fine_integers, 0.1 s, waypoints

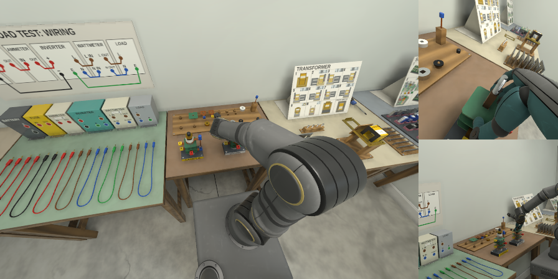R 410 -54 92, 39 0 -92, -1 -100 0, 32, tips 12 9 93, 13 70 93, 5 38 53. Base. Head -10 52. Camera 13 146 613, 61 -11 -79, -17 -99 0
41012,-5428,9183,30761,-101,6306,3210,1239,885,9313,1261,6954,9331,529,3756,5286,0,0,0,-1733,9087

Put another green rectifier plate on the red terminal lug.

40958,-5433,7247,30750,-201,6247,1647,1240,1468,9225,1322,6407,9224,529,3759,5277,-20,-5,-1,-1735,9087
